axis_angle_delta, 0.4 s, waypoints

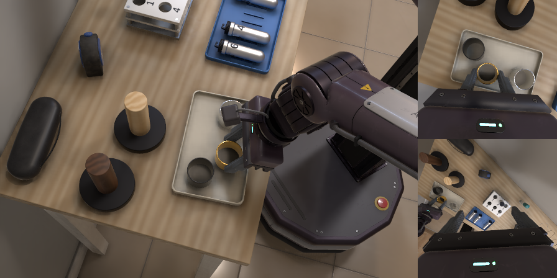R 508 -346 341, 0 0 -100, 0 -100 0, 110. L 460 -30 33, 34 -20 -92, -50 -86 0, 47. Camera 683 168 756, -25 -31 -92, -86 50 7

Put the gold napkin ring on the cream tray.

right position: 0.0 0.0 0.0; rotation: -0.79 -0.61 0.01 0.1
left position: 0.0 0.0 -0.1; rotation: 0.18 0.98 0.04 0.2; gripper: 6.6
